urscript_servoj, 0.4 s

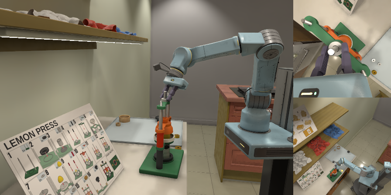R joints -70 46 -79 99 63 67 95, 605 253 292, 49 33 -81, 56 -83 0, 29. Torso joints 597. Base. Camera 733 1178 495, -6 -97 -22, -100 6 1
servoj([-1.2178, 0.8082, -1.3703, 1.7269, 1.0922, 1.1643, 1.6570])
rq_move(154)
set_torso([0.597])
set_base([0.000, 0.000, 0.0000])

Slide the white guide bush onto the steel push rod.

servoj([-1.2185, 0.8066, -1.3743, 1.7185, 1.0777, 1.1698, 1.6655])
rq_move(216)
set_base([0.000, 0.000, 0.0001])
